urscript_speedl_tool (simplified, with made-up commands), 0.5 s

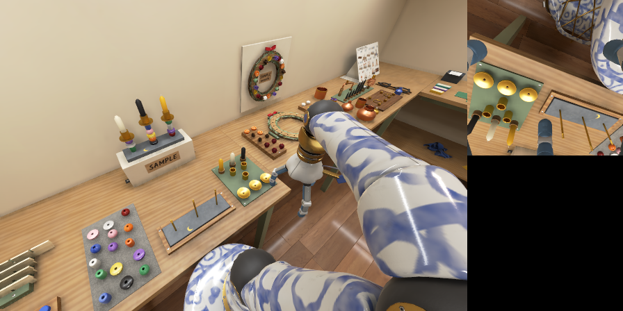R 183 449 316, 1 100 0, -86 1 -51, 120, tips 0 -68 147, 59 34 147, -59 34 147. Base. Camera 682, 0 69 72, 100 0 0

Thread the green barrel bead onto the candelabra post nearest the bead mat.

speedl(in_tool([-0.082, 0.222, 0.043, 0.00, -0.01, 0.36]), a=5)
rq_move(98)
set_thumb([0.000, 0.021, 0.000])
set_index([-0.028, -0.017, 0.000])
set_middle([0.028, -0.016, 0.000])
set_base([0.000, 0.000, 0.000])
